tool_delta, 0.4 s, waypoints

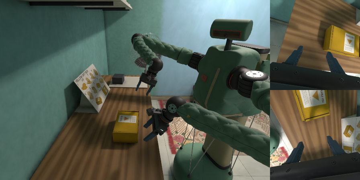R 50 487 968, -41 91 2, -91 -41 5, 70. L 56 519 590, -56 81 17, 5 -17 98, 70. Base. Camera 689, 0 44 90, 100 0 0

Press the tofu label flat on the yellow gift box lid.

R498497499501500500500 L500499501500500500500 B500500500
